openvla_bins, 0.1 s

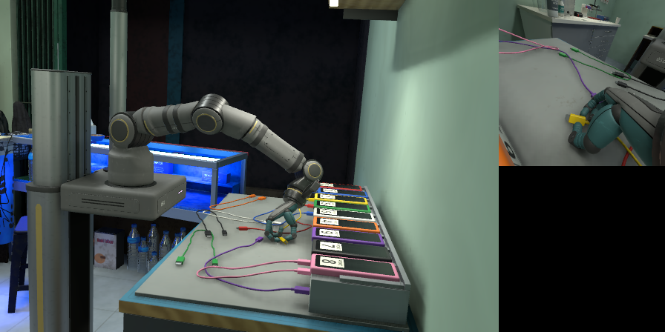R 87 200 1186, 14 94 -32, -99 10 -12, 6, tips 15 26 91, 15 52 91, 6 37 62. Base. Camera 1250, 6 -98 -17

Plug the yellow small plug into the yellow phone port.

127 128 128 128 119 129 24 128 128 128 128 128 128 128 128 128 128 128 128
